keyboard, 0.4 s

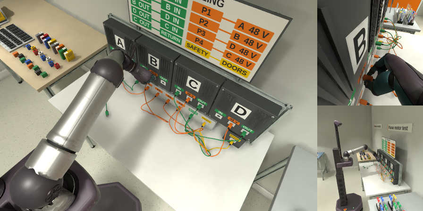R -18 789 725, 34 85 41, 77 0 -64, 2, tips 15 35 123, 16 59 125, 7 45 63, -10 43 56, -22 41 51. Base. Camera 1760, 2 83 56, 100 -3 0

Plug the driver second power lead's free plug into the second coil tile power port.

> d1 r1 w3 x2
